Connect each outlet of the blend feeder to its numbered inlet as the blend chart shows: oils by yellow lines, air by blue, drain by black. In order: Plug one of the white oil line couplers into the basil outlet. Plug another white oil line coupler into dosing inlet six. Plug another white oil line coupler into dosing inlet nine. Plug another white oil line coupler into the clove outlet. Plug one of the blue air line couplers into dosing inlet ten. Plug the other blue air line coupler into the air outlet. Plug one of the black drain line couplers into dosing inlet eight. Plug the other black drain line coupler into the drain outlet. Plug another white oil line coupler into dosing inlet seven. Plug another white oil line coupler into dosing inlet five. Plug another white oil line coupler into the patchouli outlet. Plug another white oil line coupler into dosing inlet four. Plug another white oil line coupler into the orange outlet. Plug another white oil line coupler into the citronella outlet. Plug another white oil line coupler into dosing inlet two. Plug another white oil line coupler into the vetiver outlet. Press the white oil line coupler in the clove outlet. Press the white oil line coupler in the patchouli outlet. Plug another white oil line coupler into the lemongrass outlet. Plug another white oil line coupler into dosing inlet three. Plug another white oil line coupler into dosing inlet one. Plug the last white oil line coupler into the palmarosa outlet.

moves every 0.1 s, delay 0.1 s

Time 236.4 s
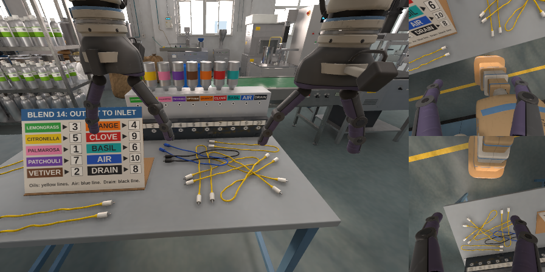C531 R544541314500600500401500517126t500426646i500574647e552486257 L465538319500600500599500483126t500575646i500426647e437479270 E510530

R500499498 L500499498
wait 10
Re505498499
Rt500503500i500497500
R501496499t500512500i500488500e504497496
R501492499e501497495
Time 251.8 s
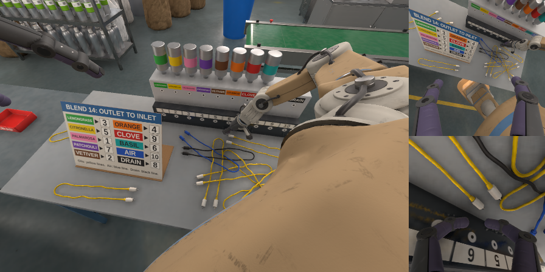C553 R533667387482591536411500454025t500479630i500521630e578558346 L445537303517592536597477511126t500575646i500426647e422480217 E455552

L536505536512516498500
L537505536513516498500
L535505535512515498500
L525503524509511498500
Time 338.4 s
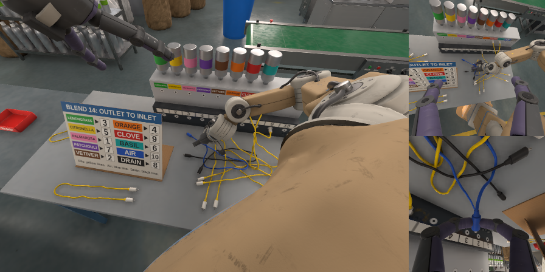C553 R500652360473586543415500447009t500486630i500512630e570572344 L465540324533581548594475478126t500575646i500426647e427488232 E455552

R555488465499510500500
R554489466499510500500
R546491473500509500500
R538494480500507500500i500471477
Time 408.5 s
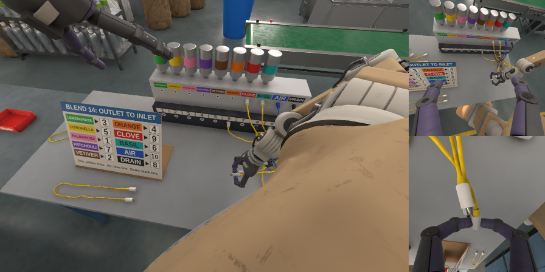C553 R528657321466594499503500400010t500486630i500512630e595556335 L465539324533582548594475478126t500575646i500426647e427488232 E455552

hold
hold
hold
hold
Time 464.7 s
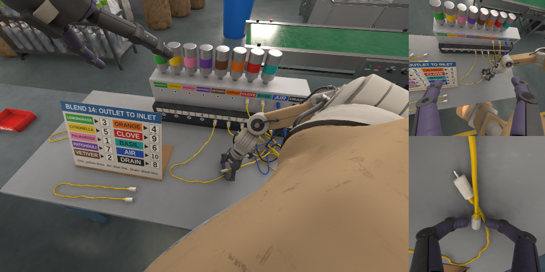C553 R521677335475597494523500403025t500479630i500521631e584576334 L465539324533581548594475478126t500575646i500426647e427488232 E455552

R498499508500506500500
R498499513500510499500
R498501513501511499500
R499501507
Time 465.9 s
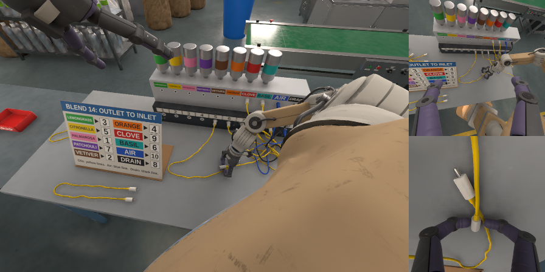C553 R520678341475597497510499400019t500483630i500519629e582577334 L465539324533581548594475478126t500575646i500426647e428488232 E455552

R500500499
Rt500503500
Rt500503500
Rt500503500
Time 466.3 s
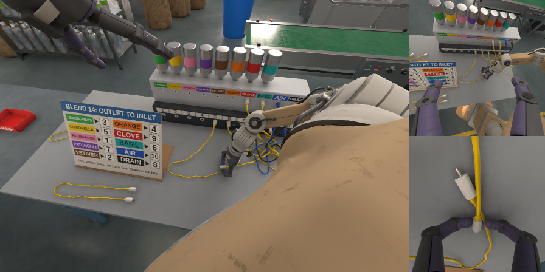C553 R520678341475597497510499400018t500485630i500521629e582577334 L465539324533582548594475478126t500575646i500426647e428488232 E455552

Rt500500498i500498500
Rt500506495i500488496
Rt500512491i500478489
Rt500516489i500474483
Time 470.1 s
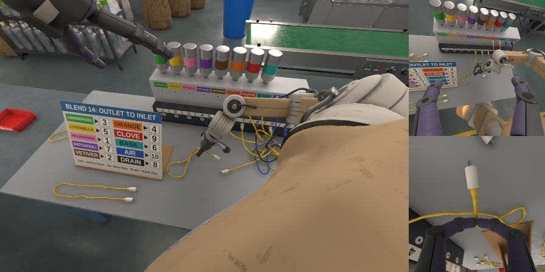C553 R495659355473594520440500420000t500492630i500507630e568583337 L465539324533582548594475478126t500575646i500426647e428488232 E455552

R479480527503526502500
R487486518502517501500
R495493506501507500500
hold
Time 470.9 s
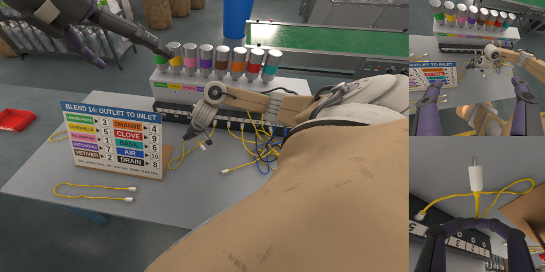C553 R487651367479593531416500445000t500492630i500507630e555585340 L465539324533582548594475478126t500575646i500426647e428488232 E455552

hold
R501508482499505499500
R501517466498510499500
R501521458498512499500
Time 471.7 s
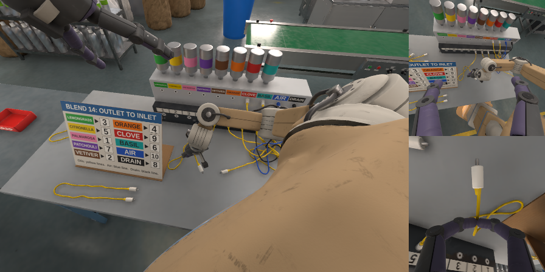C553 R487662348487594531407499462000t500492630i500507630e550594331 L465539324533582548594475478126t500575646i500426647e428488232 E455552

R500523460498512499500
R499526463498512499500
R498526467498511499500t500519485i500473478
R499517478t500512489i500481485
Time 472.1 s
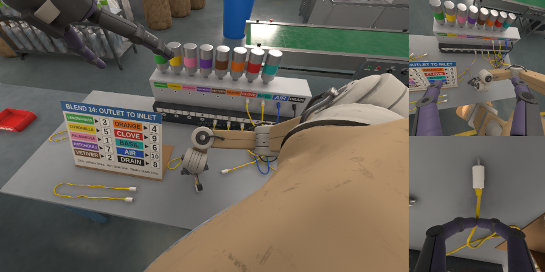C553 R488673332494595530402500479000t500492630i500507630e547601322 L465539324533582548594475478126t500575646i500426647e428488232 E455552

Rt500498497i500498496
R500499498500500501500t500488500i500512500
Rt500486500i500515501
R500498500500500500500t500486502i500515503
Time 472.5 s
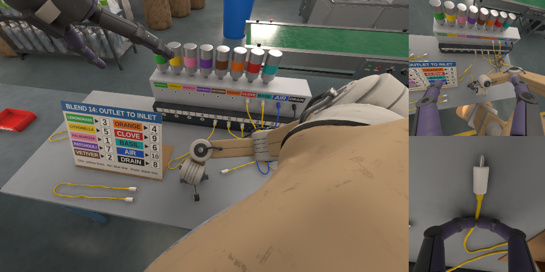C553 R487678326496596529401500485002t500489629i500508628e546602320 L465539324533582548594475478126t500575646i500426647e428488232 E455552

Rt500491500i500507501
Rt500496501
hold
Rt500502500
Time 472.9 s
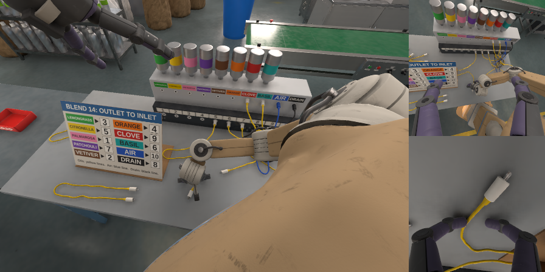C553 R487678326496596529401500485030t500475630i500521631e546602320 L465539324533581548594475478126t500575646i500426647e428488232 E455552

R500498499t500503500
R499493498t500503500
R499487498t500502500e496504492
R498480498e494510480
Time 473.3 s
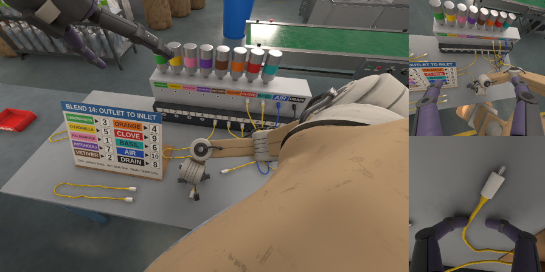C553 R487677326496596529401500485027t500477630i500521630e546603319 L465539324533582548594475478126t500575646i500426647e428488232 E455552

R497475498500499501500e494520455
R499474498500500500500e493523436
R504479499e492516441
R505488499
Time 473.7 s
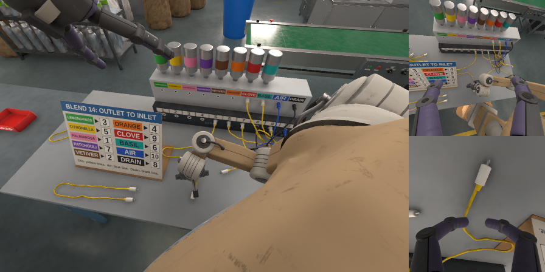C553 R486668326494596528401498484027t500478630i500521630e544610302 L465539324533582548594475478126t500575646i500426647e428488232 E455552

hold
hold
hold
R500498498
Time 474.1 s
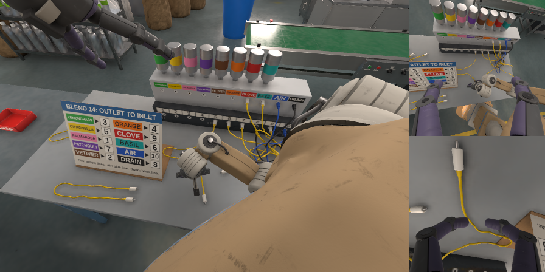C553 R487666327495596528401499485027t500478630i500521630e543611295 L465539324533582548594475478126t500575646i500426647e428488233 E455552

hold
R500499499500498499500
R501500503500493499500
R502500507500487500500e513497519
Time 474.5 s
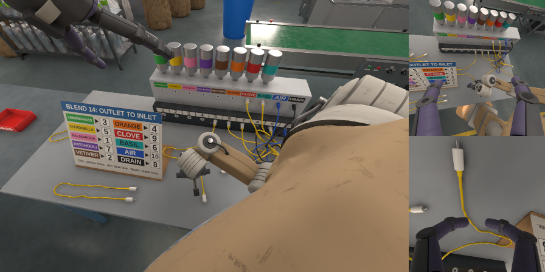C553 R487666327496596529401500484027t500478630i500521630e543611295 L465539324533581548594475478126t500575646i500426647e428488232 E455552

R503501509500482500500e521494526
R505501510500476500500e526491532
R507501511500471500500e529487536
R510502512500467499500e533482541
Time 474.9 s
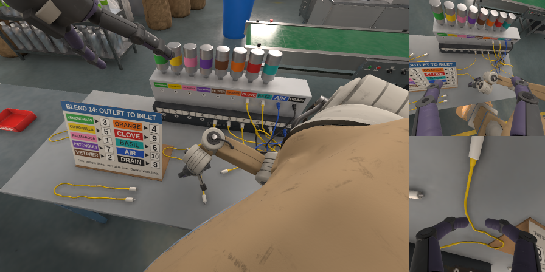C553 R488667330489596527408501460027t500478630i500521630e550609304 L466539324533581548594475478126t500575646i500426647e428488232 E455552

R514501511500463499500e536475542
R520500509500461500500e539468542
R525498507499460501500e539462540
R530496505499459501500e538457537
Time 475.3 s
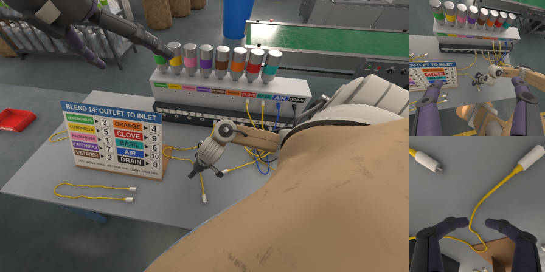C553 R494668335479596519439503420027t500478630i500521630e564599320 L465539324533581548594475478126t500575646i500426647e428488232 E455552

R533493503499461501500e534454531
R534490501499464502500e531453525
R535488500498468503500e527453519
R533486499498472503500e523456515
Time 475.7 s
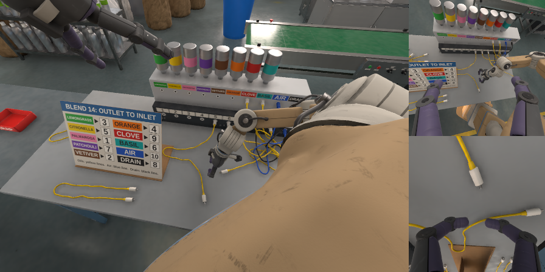C553 R506666336471596504491502400027t500478630i500521630e579581333 L465539324533581548594475478126t500575646i500426647e427488232 E455552

R529486498498477503500e518462510
R523488497499482503500e514470506
R517489498499487503500
R510493498499493501500
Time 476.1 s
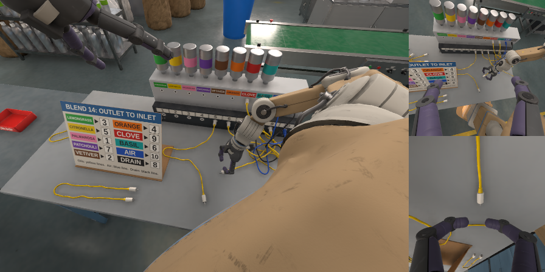C553 R519661336468594492525500403027t500478630i500521630e587565338 L465539324533581548594475478126t500575646i500426647e427488232 E455552

hold
R501498498500499500500
hold
hold
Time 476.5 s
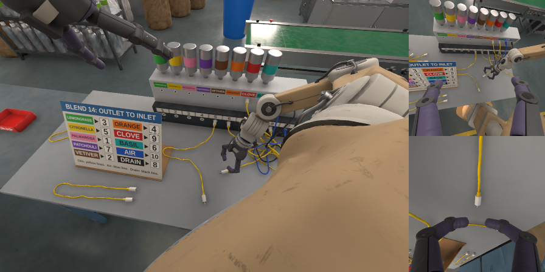C553 R521660336468594489532500405027t500478630i500521630e589562338 L465539324533581548594475478126t500575646i500426647e427488232 E455552

R500513497500501500500
R500528496500502500500
R501535495500502500500
R501532496501502500500
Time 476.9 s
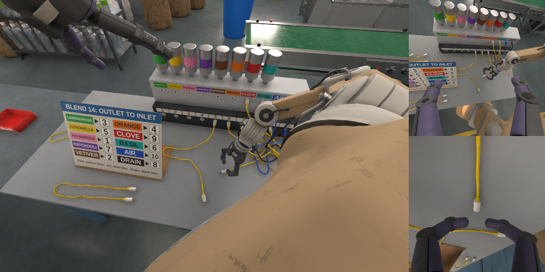C553 R521668335468594489530499405027t500478630i500521630e588566337 L465539324533582548594475478126t500575646i500426647e427488232 E455552

R501525496
R500517497
R500509499
R500504499
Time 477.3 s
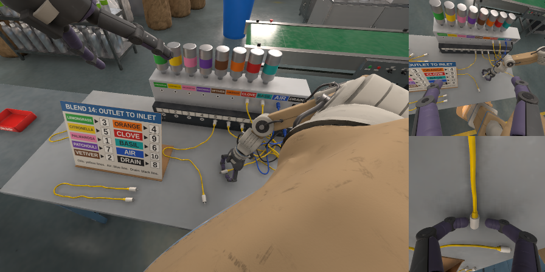C553 R521678334467594490529500404027t500478630i500521630e585574334 L465539324533582548594475478126t500575646i500426647e427488232 E455552

hold
hold
Rt500503499i500495499
Rt500509496i500485493
Rt500516492i500476486
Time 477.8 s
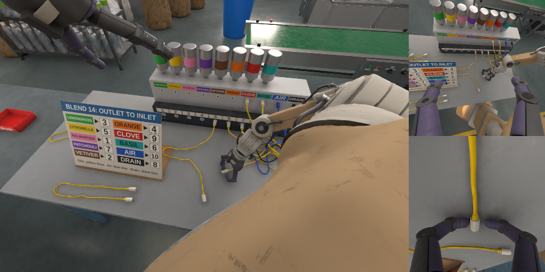C553 R521678334467594490529500404022t500480629i500519629e585575334 L465539324533582548594475478126t500575646i500426647e427488232 E455552

Rt500518490i500474483
Rt500513493i500481489
Rt500511496i500484493
Rt500507497i500489495
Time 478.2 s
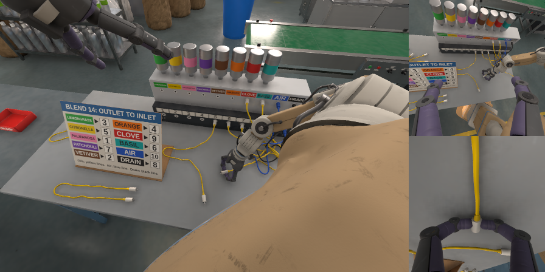C553 R521679334467594490529500404010t500486627i500512627e585575334 L465539324533581548594475478126t500575646i500426647e427488232 E455552

Rt500505498i500491496
hold
hold
R497482501500504500500
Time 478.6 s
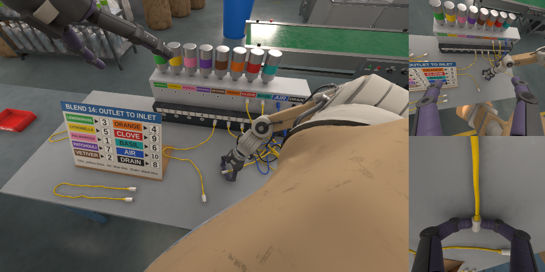C553 R521678334467594490529500404010t500486628i500512628e585575334 L465539324533581548594475478126t500575646i500426647e427488232 E455552

R491467505500509500500
R481467511500518500500t500509496i500486493
R472477517499526500500t500511495i500484491
R465483520499531500500t500513493i500481489
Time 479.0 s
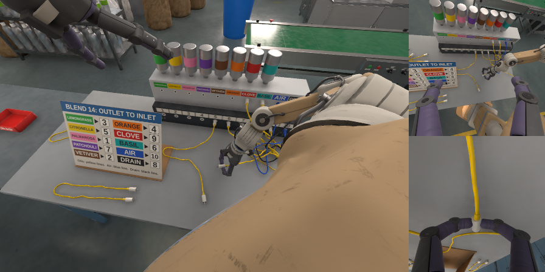C553 R516668338466594497511500401010t500486628i500512628e586570336 L465539324533582548594475478126t500575646i500426647e427488232 E455552

R463487523500531500500t500514492i500478486
R465487524500530500500t500516490i500476483
R467484526500530500500t500517489i500474481
R469481529501531500500i500474480
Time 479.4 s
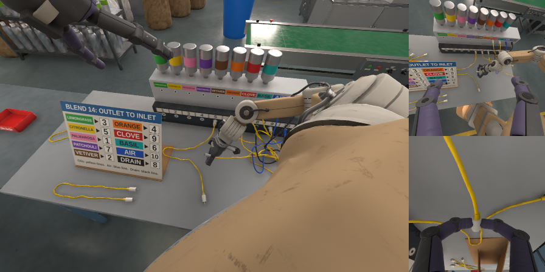C553 R502663348468594510467499406009t500487629i500512629e578577337 L465539324533582548594475478126t500575646i500426647e427488232 E455552

R472479531501530499500
R475478531500530499500
R477478529500529500500
R486485518500518500500
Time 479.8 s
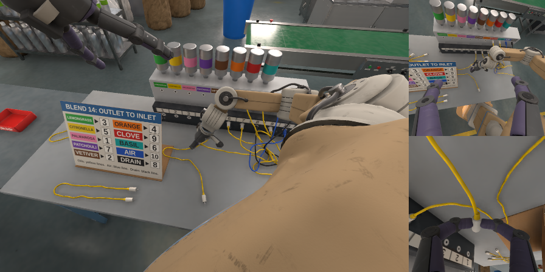C553 R491655362475594523430499429009t500487628i500512629e563581340 L465539324533582548594475478126t500575646i500426647e427488232 E455552

R494493506500507499500
Rt500516490i500476482
Ri500475482
Rt500517489i500474480
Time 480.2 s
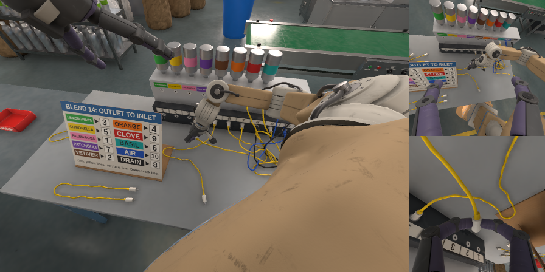C553 R488653365478594525423499437009t500487629i500512629e557582342 L465539324533582548594475478126t500575646i500426647e428488232 E455552

hold
hold
hold
hold
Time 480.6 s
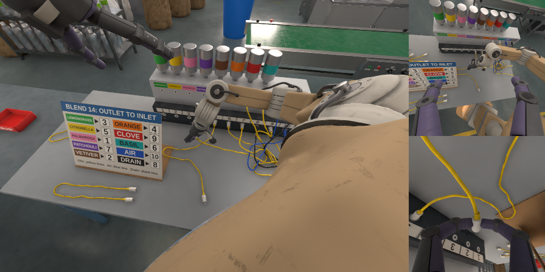C553 R488653366478594526423499436009t500487629i500512629e557582342 L465539324533582548594475478126t500575646i500426647e428488232 E455552

hold
hold
hold
hold
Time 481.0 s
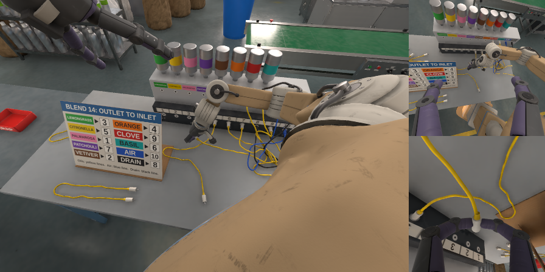C553 R488653366478594526423499436009t500487629i500512629e557582342 L465539324533581548594475478126t500575646i500426647e428488232 E455552

hold
hold
hold
hold
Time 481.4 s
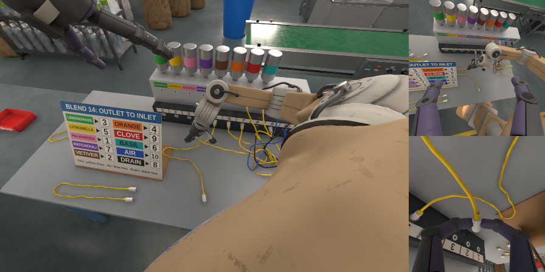C553 R488653366478594526423499436009t500487629i500512629e557582342 L465539324533581548594475478126t500575646i500426647e428488232 E455552

hold
hold
hold
hold
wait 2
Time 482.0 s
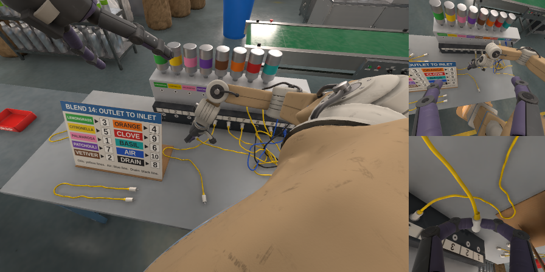C553 R488653366478594526423499436009t500487629i500512629e557582342 L465539324533582548594475478126t500575646i500426647e428488232 E455552

hold
hold
hold
hold
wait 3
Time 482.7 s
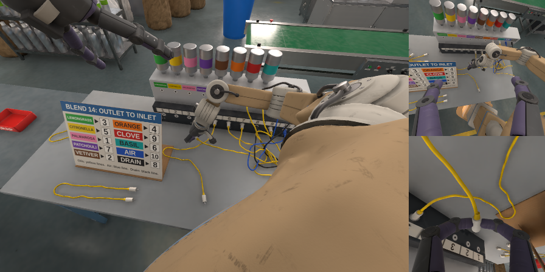C553 R488653366478594526423499436009t500487629i500512629e557582342 L465539324533582548594475478126t500575646i500426647e428488232 E455552

hold
Rt500517490i500474479
hold
hold
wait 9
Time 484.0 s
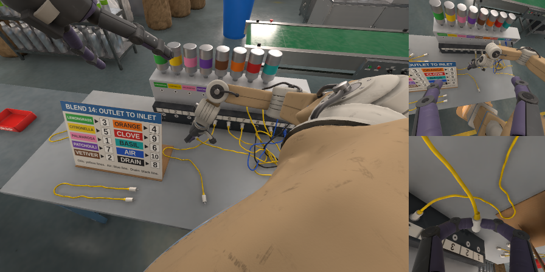C553 R488653366478594526423499436009t500487629i500512629e557582342 L465539324533582548594475478126t500575646i500426647e428488232 E455552

hold
hold
hold
hold
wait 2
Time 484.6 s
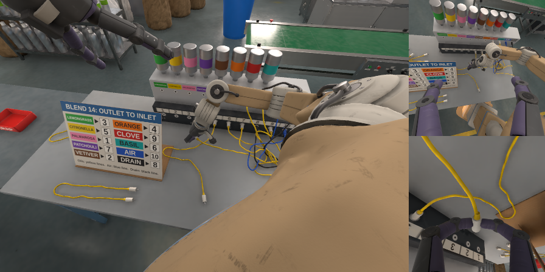C553 R488653366478594526423499436009t500487629i500512629e557582342 L465539324533582548594475478126t500575646i500426647e428488232 E455552

hold
hold
Rt500516490i500473478
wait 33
Rt500516491i500473477
hold
hold
hold
hold
hold
hold
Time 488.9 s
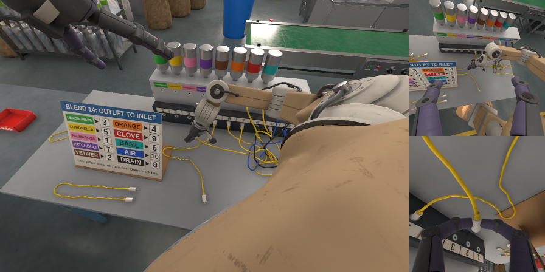C553 R488653366478594526423499436009t500487629i500512629e557582342 L465539324533582548594475478126t500575646i500426647e428488232 E455552

hold
hold
hold
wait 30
Rt500516492i500473476
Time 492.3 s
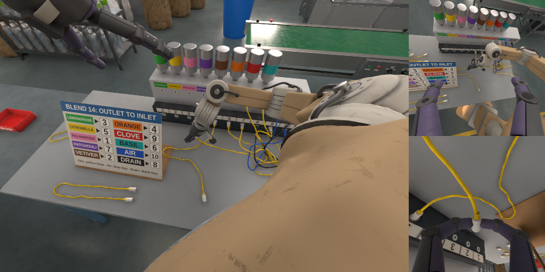C553 R488653366478594526423499436009t500486629i500512629e557582342 L465539324533581548594475478126t500575646i500426647e428488232 E455552

hold
hold
R498490509501509500500
R495482518501518500500e479490510
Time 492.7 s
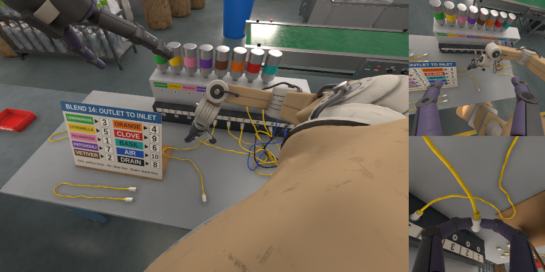C553 R488652366479594526422500437009t500486629i500512629e557582342 L465539324533582548594475478126t500575646i500426647e428488232 E455552

R495478522500522500500t500515492i500475478e475482514
R497477523500523500500t500516491i500473476e476478515
R501477524500523500500e477477513
R503477523500523499500e478474513
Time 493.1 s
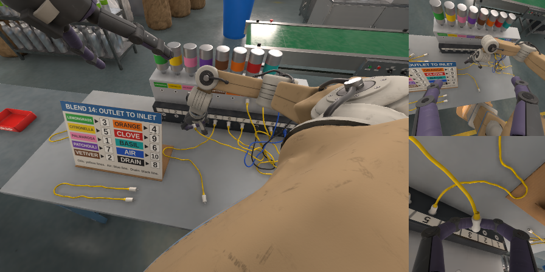C553 R487644376487594532407499464009t500486630i500512629e549575346 L465539324533582548594475478126t500575646i500426647e428488232 E455552

R505477524500523499500e479469513
R506479525500523499500e480470511
R508483527500523500500e481474508
R510487527501522500500e482479505
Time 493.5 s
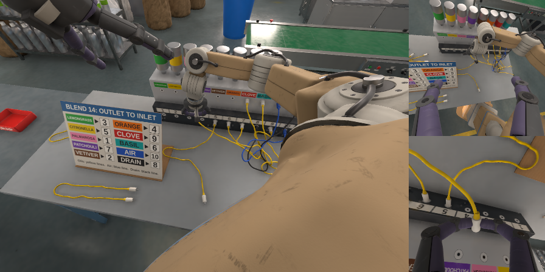C553 R489636387499594534400500496009t500486630i500512629e541564351 L465539324533581548594475478126t500575646i500426647e428488232 E455552

R511490528501516499500e486480504
R511494528500508499500e491487502
R511496528e494492501
R511498527501501500500e495495500
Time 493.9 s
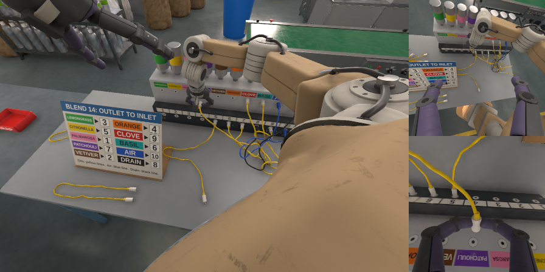C553 R494634399506594533401501515009t500486630i500512629e536556353 L466539323533581548594475478126t500575646i500426647e428488232 E455552

R507498517e495496500
hold
hold
hold
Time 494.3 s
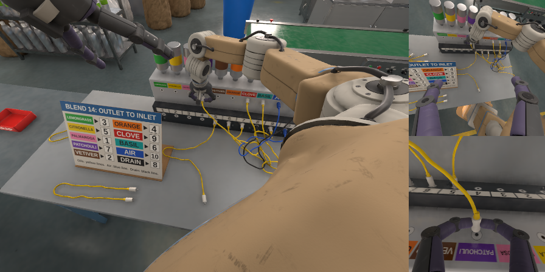C553 R496634406506594534401500515009t500486630i500512629e535554353 L465539323533582548594475478126t500575646i500426647e428488231 E455552

hold
hold
hold
hold
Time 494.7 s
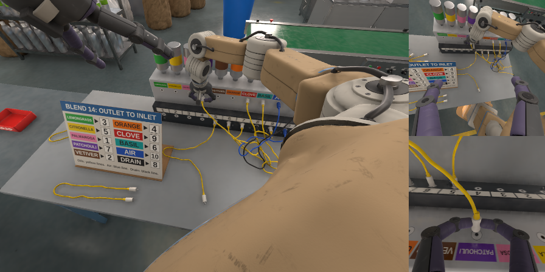C553 R496634406506594534401500515009t500486630i500512629e535554353 L465539323533582548594475478126t500575646i500426647e428488231 E455552

R500498498
hold
hold
hold
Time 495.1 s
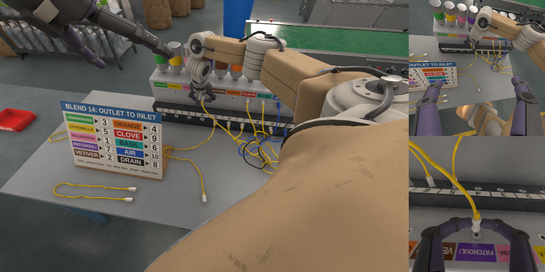C553 R496634406506594534401500515009t500486630i500512629e535555353 L465539323533582548594475478126t500575646i500426647e428488231 E455552

hold
hold
hold
hold
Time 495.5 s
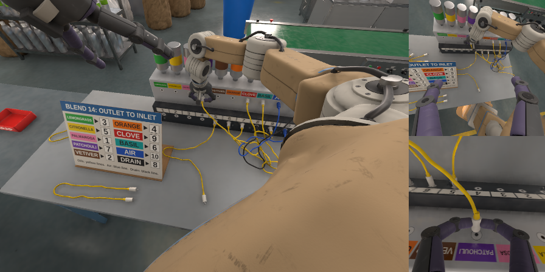C553 R496634406506594534401500515009t500486630i500512629e535554353 L465539323533581548594475478126t500575646i500426647e428488231 E455552

R500498499499500500500t500518487i500475481
R500498502494501501500
R499498506489501502500
R500497506491500502500
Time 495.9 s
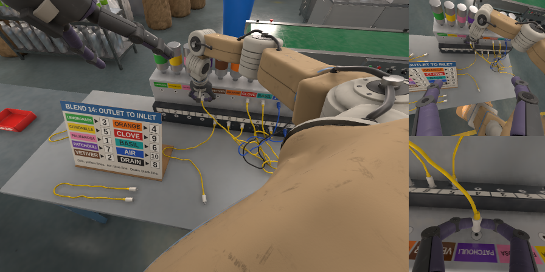C553 R496634407505596528401501516009t500487629i500512629e533554353 L465539323533582548594475478126t500575646i500426647e428488232 E455552

R500496504497500501500
R502497502
R502497501
R501496504
